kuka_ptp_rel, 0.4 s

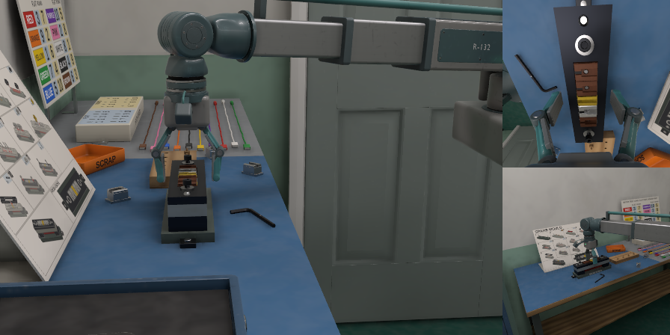R joints -23 94 155 155 0 -94 113, 758 301 923, 0 0 -100, 100 0 0, 76. Torso joints 609. Base. Camera 743 1370 1217, -8 -96 -25, -100 8 0

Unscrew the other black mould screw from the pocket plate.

PTP_REL {A1 0.07, A2 1.42, A3 0.5, A4 0.5, A5 0.01, A6 -1.42, A7 -0.07}
GRIP(75.8)
